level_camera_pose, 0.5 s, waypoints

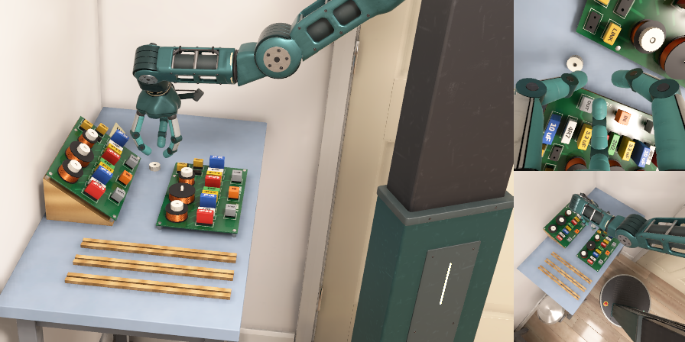R -160 869 1506, 0 100 -1, -13 -1 -99, 32, tips 0 -24 152, 21 12 153, -21 12 152. Base. Camera 949, 4 52 85, 100 -7 0
R460717626500600499487499401032t500500500i500500500m500500500 B500500500

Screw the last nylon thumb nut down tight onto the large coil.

R457720635500600500566500425032i501500499m499501500 B500500501
